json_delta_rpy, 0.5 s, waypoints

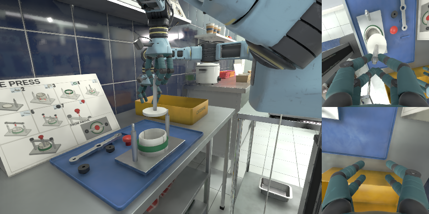R 583 -149 125, 0 0 -100, 100 6 0, 45, tips 19 -31 131, 19 31 131, -19 31 131, -19 -31 131. L 399 54 250, 1 0 -100, 95 -32 1, 7, tips 19 11 129, 19 -12 131, -19 -4 131, -19 5 130. Base. Camera 102 542 310, 50 -83 -25, -86 -51 -2

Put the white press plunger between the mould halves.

{"right": {"position": {"x": 0.1, "y": 0.1, "z": 0.1}, "rotation": {"roll": 0.0, "pitch": 0.1, "yaw": -0.1}, "thumb": {"thumb_x": 0.0, "thumb_y": -0.2, "thumb_z": 0.0}, "index": {"index_x": 0.0, "index_y": 0.7, "index_z": 0.1}, "middle": {"middle_x": 0.0, "middle_y": 0.3, "middle_z": 0.3}, "ring": {"ring_x": 0.0, "ring_y": -0.3, "ring_z": 0.3}}, "left": {"position": {"x": 4.4, "y": 24.8, "z": -60.4}, "rotation": {"roll": 0.1, "pitch": 0.3, "yaw": 13.8}, "grip": 0.00, "thumb": {"thumb_x": -0.3, "thumb_y": -27.3, "thumb_z": -17.7}, "index": {"index_x": 0.0, "index_y": 41.9, "index_z": -34.0}, "middle": {"middle_x": 0.0, "middle_y": 40.8, "middle_z": -37.6}, "ring": {"ring_x": 0.0, "ring_y": -40.1, "ring_z": -36.5}}, "base": {"forward": -0.2, "left": 0.0, "turn_left": 0.0}}
